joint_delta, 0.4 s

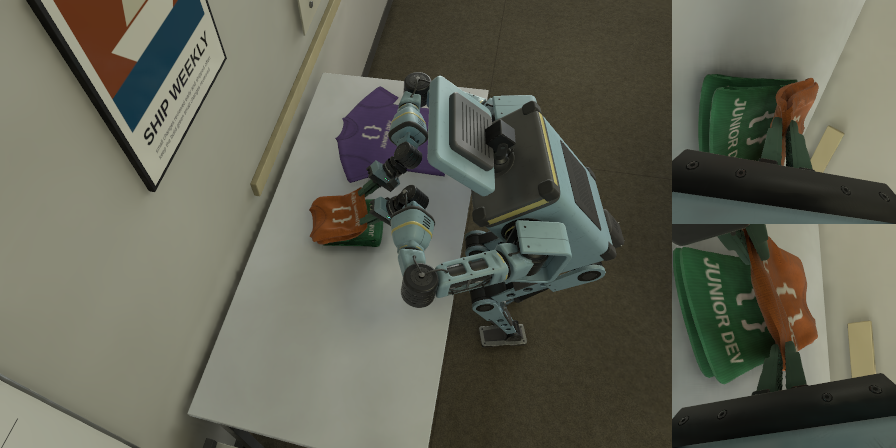R joints 128 36 -89 124 -138 74 -2, 572 -68 108, 74 25 -62, 64 0 77, 6. L joints 134 25 -95 121 45 -88 7, 565 49 107, 77 -5 -64, 64 -1 77, 7. Torso joints 249. Base. Camera 464 1060 1638, 11 -55 -83, -99 -4 -10

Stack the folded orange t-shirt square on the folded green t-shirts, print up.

R472503478542426520538499 L487498467542446482552499 B500500500
